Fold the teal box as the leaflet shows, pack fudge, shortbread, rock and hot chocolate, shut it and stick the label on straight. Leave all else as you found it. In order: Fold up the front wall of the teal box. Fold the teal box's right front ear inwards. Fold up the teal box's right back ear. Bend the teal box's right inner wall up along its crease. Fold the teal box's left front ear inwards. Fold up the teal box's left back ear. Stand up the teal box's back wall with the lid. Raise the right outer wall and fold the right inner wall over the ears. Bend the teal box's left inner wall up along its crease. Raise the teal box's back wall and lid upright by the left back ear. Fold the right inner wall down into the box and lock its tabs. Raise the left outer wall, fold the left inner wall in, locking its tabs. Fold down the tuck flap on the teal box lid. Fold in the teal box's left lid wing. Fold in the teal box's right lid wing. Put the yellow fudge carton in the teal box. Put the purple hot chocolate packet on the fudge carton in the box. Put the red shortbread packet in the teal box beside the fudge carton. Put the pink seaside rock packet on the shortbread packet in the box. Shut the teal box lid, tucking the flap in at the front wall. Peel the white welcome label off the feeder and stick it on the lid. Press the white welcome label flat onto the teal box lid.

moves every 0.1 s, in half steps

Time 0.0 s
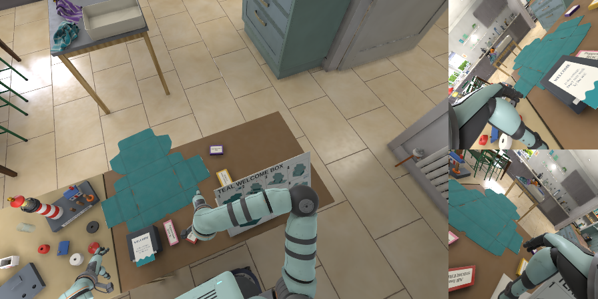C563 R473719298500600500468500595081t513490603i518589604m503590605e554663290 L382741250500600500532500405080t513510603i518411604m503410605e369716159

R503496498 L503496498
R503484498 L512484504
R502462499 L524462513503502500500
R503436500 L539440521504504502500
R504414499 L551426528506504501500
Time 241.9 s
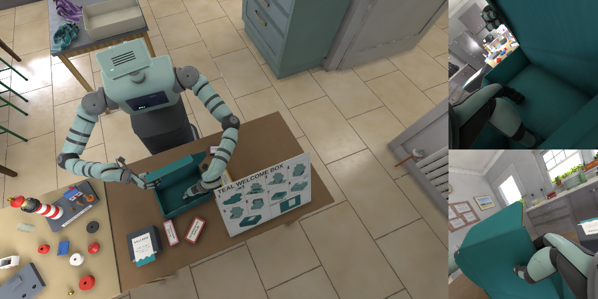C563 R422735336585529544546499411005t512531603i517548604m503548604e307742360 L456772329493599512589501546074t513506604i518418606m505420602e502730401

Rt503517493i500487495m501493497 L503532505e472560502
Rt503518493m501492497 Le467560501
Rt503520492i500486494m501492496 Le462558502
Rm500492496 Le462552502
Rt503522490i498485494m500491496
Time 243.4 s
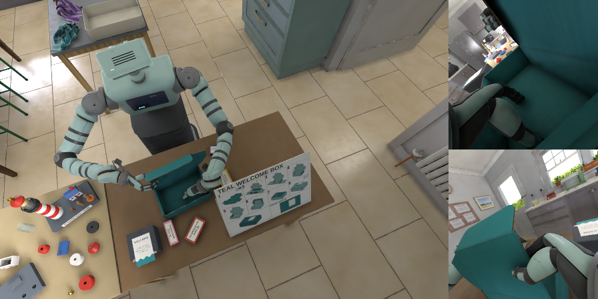C563 R419734334585529544546499411011t512526604i514550605m504549605e305741361 L456772329493599512589500546074t513505604i518417606m505420602e495743401

R482500481t500494500i500509500m500509500
R480500485t500487500i500517500m500512501
R478500486t500480500i503521500m500517501 L503522505
R475500486t501479499i502519500m500515500 L503498505
R470496485t501482500i501517500m500516500 L503466505
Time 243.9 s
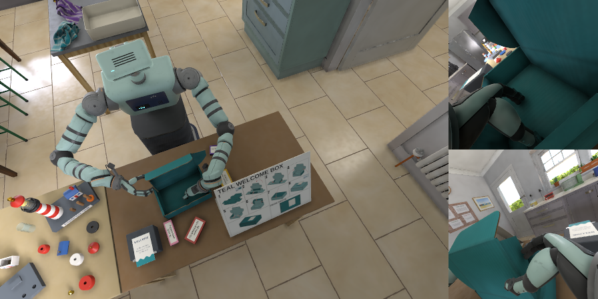C563 R412735329585529544546500411057t513503604i516575605m503570606e300739363 L457771329493599514589500546073t513504605i518417606m504418604e495743401

R460488482t500489500i502511500m500515499 L501426504t499500500m499498502
R468482479497496502500m500510500 L499398506t500501500
R496484466487492506500 L500396507
R528490443478486513500m500502500 L520412515502490503500
R549490417466478521500 L559436532505472514500e547484535
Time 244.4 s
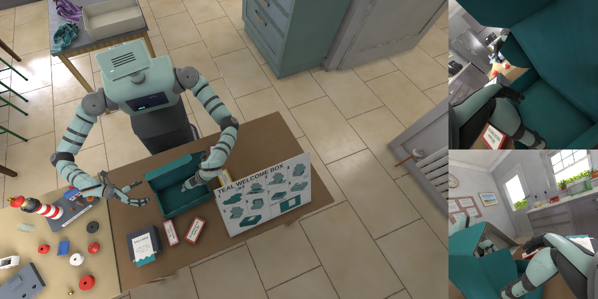C563 R410732317579541547554493416075t512495604i517583605m503583605e303737360 L460746331491599514586500552075t513505605i518417606m503417605e501730399

R559488402458474524500 L592462548507456520500e568508572
R565486401454472525500 L609486560506446523500e574520597
R561488416454468525500 L610496567507442524500e567522612
R553496443456464524500 L607500569508442526500e556518617
R545506473457458523500 L586500574507444527500e545516623
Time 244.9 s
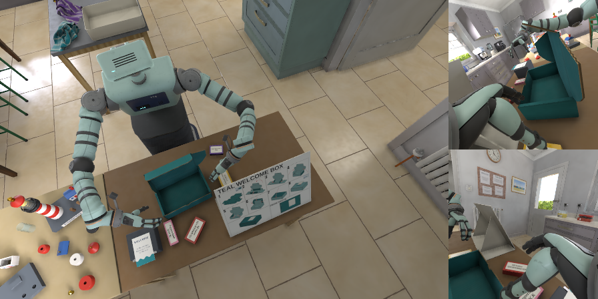C563 R423731295554571545577479440076t512495604i517583605m503583605e338724345 L485743345466594510552510585075t513505605i518417606m503417605e520733427

R539514500461454520500 L550498582505444528500e533516631
R531520523464450518500 L507496590504444527500e521514634
R523524540468448517500 L461496598504448527500e508512636
R521526551470446516500 L432494602503452532500e493512629
R517526559472446515500 L421492600503456535500e481514619
